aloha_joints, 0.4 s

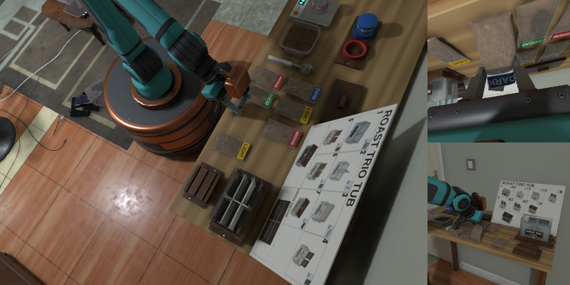R joints -21 -14 129 15 26 -21, 581 237 858, 54 33 -77, -52 86 1, 46. Camera 984 97 1640, -39 1 -92, 45 87 -18
[-0.374, -0.241, 2.251, 0.267, 0.452, -0.365, 0.42]

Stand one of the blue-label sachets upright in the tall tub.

[-0.257, -0.267, 2.180, 0.543, 0.452, -0.689, 0.42]
